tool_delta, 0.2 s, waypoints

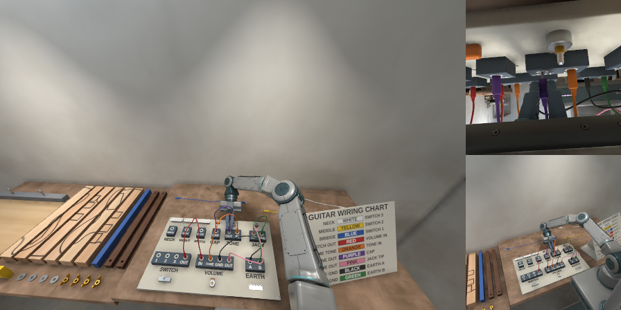R -17 705 463, -6 52 -85, 100 0 -7, 10. Base. Camera 769, 0 53 85, 100 0 0

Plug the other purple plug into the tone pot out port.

R515500512500501501490 B500500500
